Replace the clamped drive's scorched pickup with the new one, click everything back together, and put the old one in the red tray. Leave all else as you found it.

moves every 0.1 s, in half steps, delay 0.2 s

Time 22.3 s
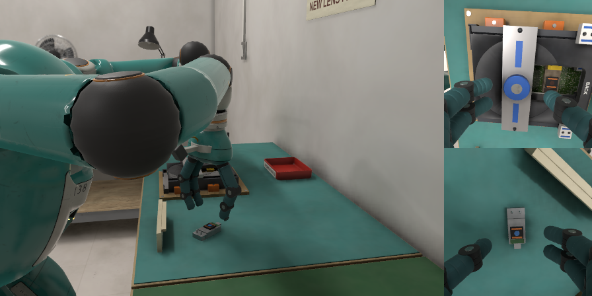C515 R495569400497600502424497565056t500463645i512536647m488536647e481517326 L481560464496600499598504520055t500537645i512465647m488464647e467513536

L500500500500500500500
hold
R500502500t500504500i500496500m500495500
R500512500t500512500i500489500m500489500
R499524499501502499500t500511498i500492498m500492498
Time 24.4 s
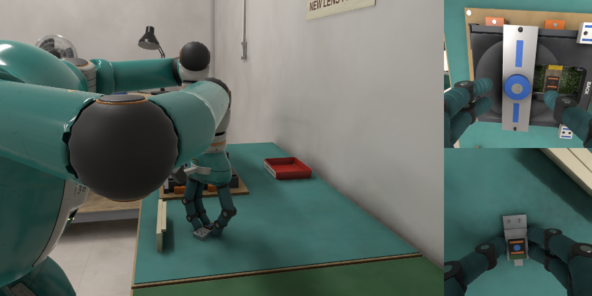C515 R495576400498600503425497566020t500480646i512517647m488518647e480521325 L481560464496600499598504520055t500537645i512465647m488464647e467513536

R500480500
R500474500t500513495
R500476500m500490497
R500486500
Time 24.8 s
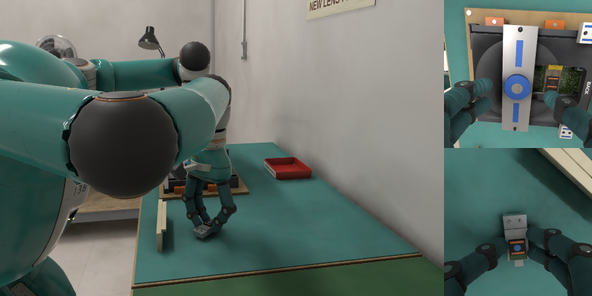C515 R495574400498600503425497566019t500481645i512516647m488517646e480519325 L481560464496600499598504520055t500537645i512465647m488464647e467513536

hold
hold
R501488501
R503480503500498500500
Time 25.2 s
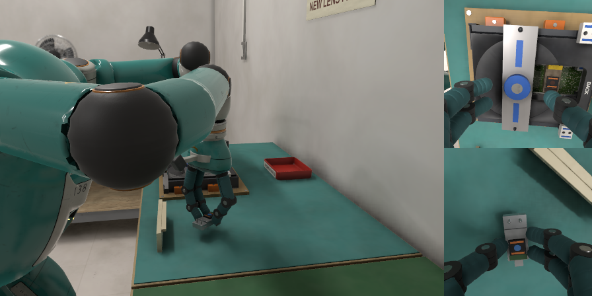C515 R495571400498600503425497566019t500481645i512516647m488517647e480518325 L481560464496600499598504520055t500537645i512465647m488464647e467513536

R509484505499494501500
R513494510499488501500
R522498518500482500500e513496521
R530500523500478500500
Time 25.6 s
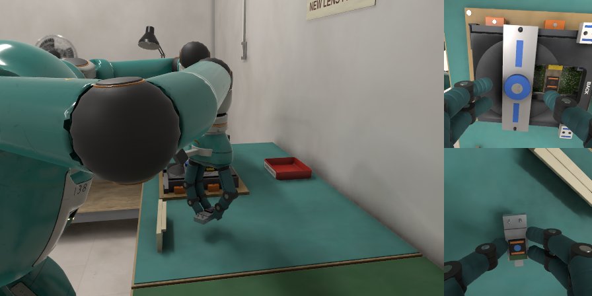C515 R496568401498600502422497563019t500481645i512516647m488517647e482517327 L481560464496600499598504520055t500537645i512465647m488464647e467513536

R537500527500472500500
R539500529500470500500
R540498530499470499500
R539500532499468499500
